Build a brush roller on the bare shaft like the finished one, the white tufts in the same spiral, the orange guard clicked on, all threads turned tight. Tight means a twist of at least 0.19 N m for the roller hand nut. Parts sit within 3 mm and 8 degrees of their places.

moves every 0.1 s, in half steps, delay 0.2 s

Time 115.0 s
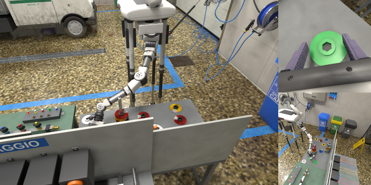C539 R412753431479562424404500527070e497686520

R500510500
hold
hold
R500500500500500500460
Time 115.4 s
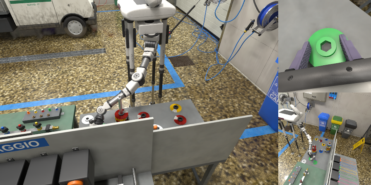C539 R412759429479562424404500527060e493689523

R500500500500500500460
R500500500500500500460
hold
R500500500500500500460
R500500500500500500490
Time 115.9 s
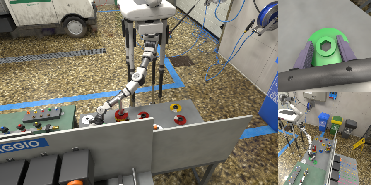C539 R412759430479562424404500527043e493689523

R500500500500500500490
R500500500500500500490
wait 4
R501480502
R500458504
R504432507500502500500
R504416513500506500500
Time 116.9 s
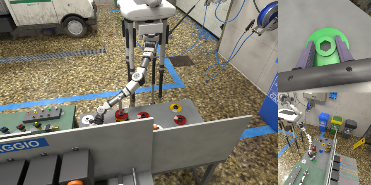C539 R412757430479561424404500527042e494688522

R508406521500508500500e559448470
R511400526500508500500e558442473
R513398531500508500500e558442478
R517400534502508499500
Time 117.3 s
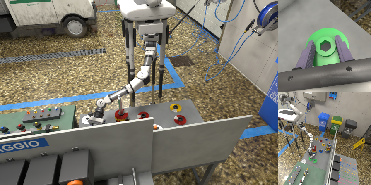C539 R413740433476561425405500530042e505680517

R521402537502508499500
R521402538500510500500
R524404539500512500500
R530406538500512500500
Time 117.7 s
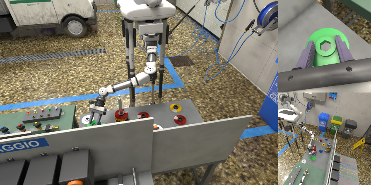C539 R417719440472562426407500536042e518668513

R535406538500512500500
R538408539500514500500e567438509
R546410538502514499500
R552414537502516499500
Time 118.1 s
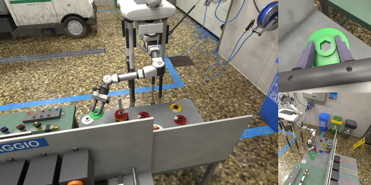C539 R423698448465561429410500544042e532657513

R560422535500518500500
R570430532501518502500
R581444531501520502500
R588460532500520500500
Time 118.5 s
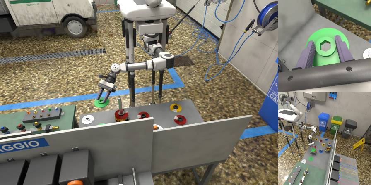C539 R433682456459562433415500553042e548645517

R586482533500518500500
R576502531500514500500
R555514526503510501500
R535514521e538504528
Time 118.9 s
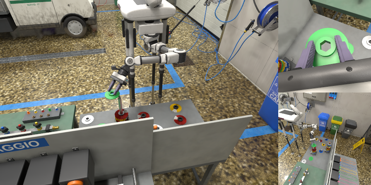C539 R452672464449561440424501565042e569642527

R516510510500502500500
hold
R500502500
hold
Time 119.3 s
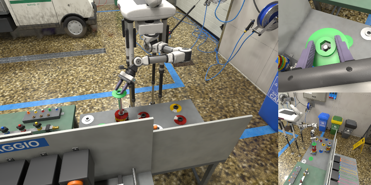C539 R461674468446561443427500569042e578644533

hold
R499502494
R496506488
R496518493
R499528498
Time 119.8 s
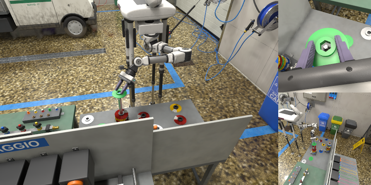C539 R461674468446562443427500569042e578644533

R500532500
R500532500
R500530500500502500500
R500526500
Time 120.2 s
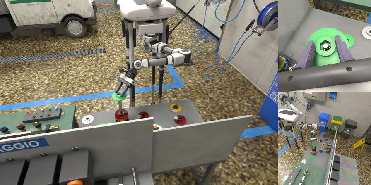C539 R460680467446561443427500569042e577647532

R500538500
R500554500
R500574500
R501590502
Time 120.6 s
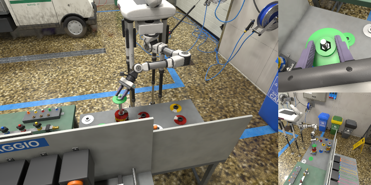C539 R460687467445561443428500569042e578652532

R500596500
R502594499
R501580502
R503560501
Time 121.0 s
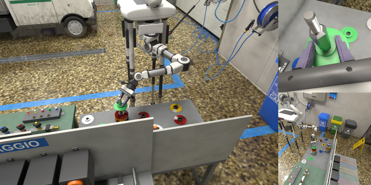C539 R460705466445561443428500569042e577664532

R500538500
R500520500500500500530
hold
R502498499
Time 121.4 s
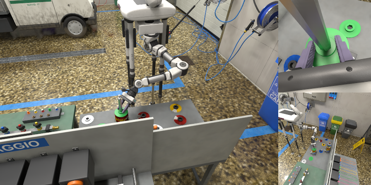C539 R461719466445561443428500569042e577673533

R502496499
hold
hold
hold
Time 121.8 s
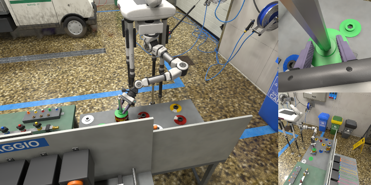C539 R461719466445561443428500570055e577674534

hold
hold
R515494513500494500500
R532488524500490500500
R553488534500486500500
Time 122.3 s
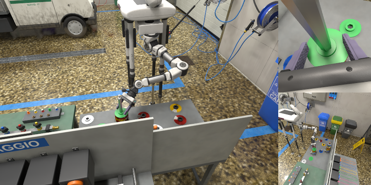C539 R461719466445561443428500570072e577674534

R571492538500480500500
R588498537500476500500
R597502532500474500500e557520574
R601510528502474499500e554522580
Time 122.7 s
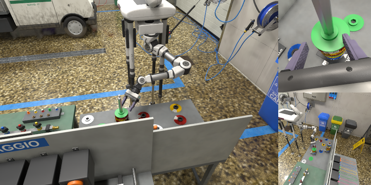C539 R469717472450561439422500563072e585676542

R603516522502474499500
R603520518500474500500
R603522518500474500500
R602524516500474500500
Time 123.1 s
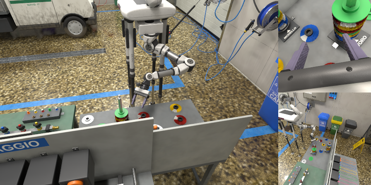C539 R493719479465562430411500545072e596680559

R604526515500474500500e528514587
R603528513500476500500e522516588
R602530512502476499500e517512583
R604530511502476499500
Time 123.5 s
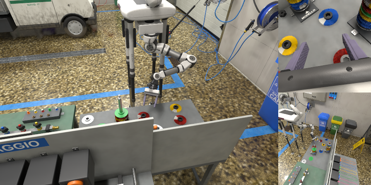C539 R516724483479561424404500527072e604682578

R604532511500474500500
R603534509500474500500
R601534510500474500500e498514564
R602536507500474500500e494520559
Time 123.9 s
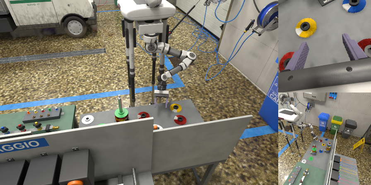C539 R535729485491562422401500511072e607684595

R599536506500474500500e492520551
R591536504500476500500e492518538
R580536500500478500500e490520525
R558532495502480499500e489524510
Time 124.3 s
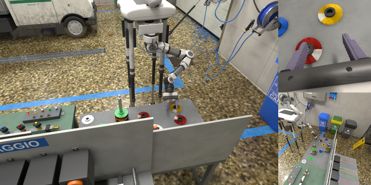C539 R560738487508562422401500490072e606688608

R535524494501486497500
R513514496500492500500
R504504498
R499500498500500500500
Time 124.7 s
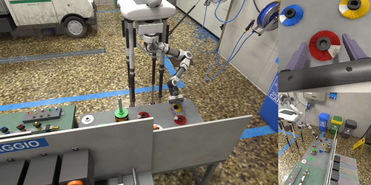C539 R573744487518562424403500477072e603692611

hold
R500500500
hold
R505510493500500500487
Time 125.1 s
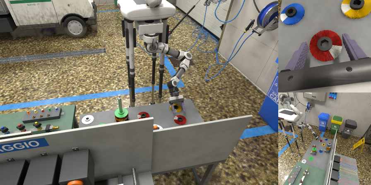C539 R574745486520562424403500475072e603693610

R513530476
R516546470
R513552478
R509544487
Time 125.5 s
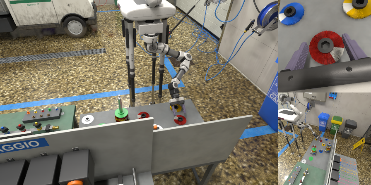C539 R575748484520562424403500475072e603694609

R504530494
R501516497
R500506500
hold
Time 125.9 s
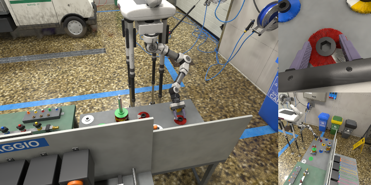C539 R577758480520562424403500475059e601698606

R500500500500500500460
R500500500500500500460
R500500500500500500460
hold
R500500500500500500460
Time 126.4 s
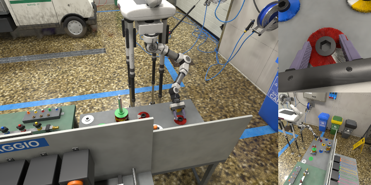C539 R577758480520562424403500475058e601699606

R500500500500500500490
R500500500500500500490
R500500500500500500490
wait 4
R496480500500504500500e505492502
R488458499500506500500
R475436499500510500500
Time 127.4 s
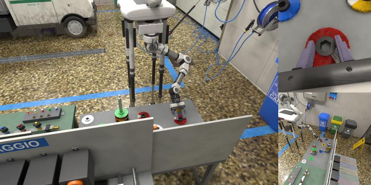C539 R577758480520562424403500475042e601699606

R458424496500514500500
R442416496500518500500
R430416495500518500500e517450471
R425418493500518500500
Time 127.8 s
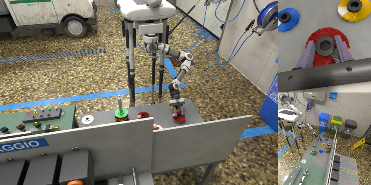C539 R573748480515562423402500481042e605691604

R422420492500518500500
R418422492500518500500
R418424492500518500500
R418426492500518500500e499464445
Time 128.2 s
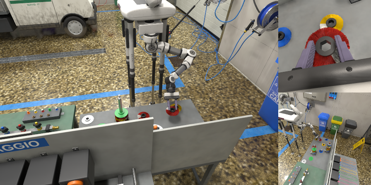C539 R556728479504562422400500495042e608680596

R415428491498518501500e495464442
R415430491498518501500e490458436
R413430492500518500500e489454434
R412430490500518500500e483456430
